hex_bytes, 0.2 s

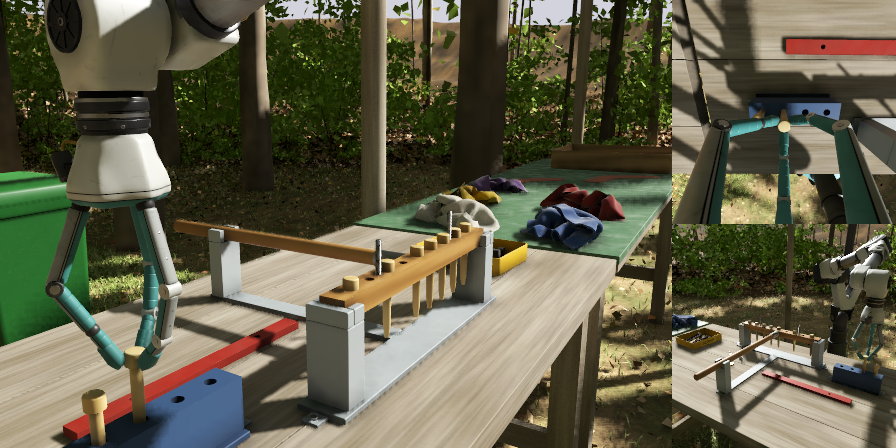R -190 232 512, 0 100 0, 90 0 44, 16, tips 0 -14 199, 12 7 199, -12 7 199. Base. Camera 369, 0 21 98, 100 1 0

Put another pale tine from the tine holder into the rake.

82084C5AA800800800FF18008337EF7D37D67E28427EC7E3800800800
